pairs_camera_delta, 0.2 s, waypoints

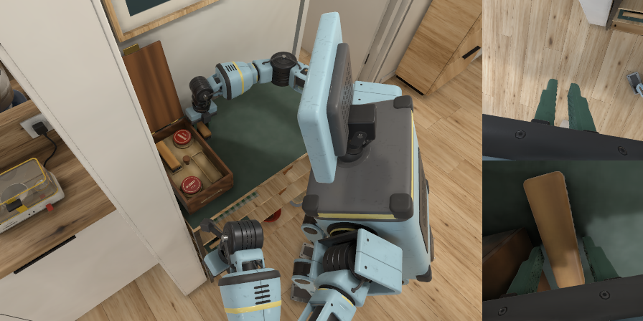R -159 -128 1323, -9 58 81, 82 -42 40, 52. L -62 285 857, -32 59 74, 76 -31 57, 16. Base. Camera 1918, 0 -53 -85

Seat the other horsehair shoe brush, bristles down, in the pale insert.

R: position x=+0 y=+0 z=-1 rotation rx=+0.2 ry=-0.2 rz=+0.1 | L: position x=+0 y=+0 z=+0 | base forward=+0 left=+0 turn_left=+0.0
